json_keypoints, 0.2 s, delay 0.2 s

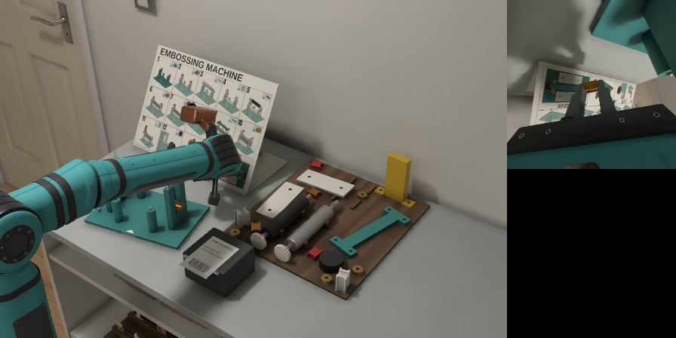R 679 -137 75, 60 34 -72, -49 87 0, 22. Base. Camera -660 -690 1117, 77 26 -58, 29 -96 -3
{"arm": {"points": [607.4, -178.3, 162.3, 689.5, -155.4, 75.4, 668.9, -119.0, 75.5]}, "base": [0.0, 0.0, 0.000]}

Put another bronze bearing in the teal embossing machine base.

{"arm": {"points": [579.9, -120.9, 261.9, 661.9, -102.8, 175.6, 655.3, -83.9, 175.6]}, "base": [0.1, 0.0, 0.000]}
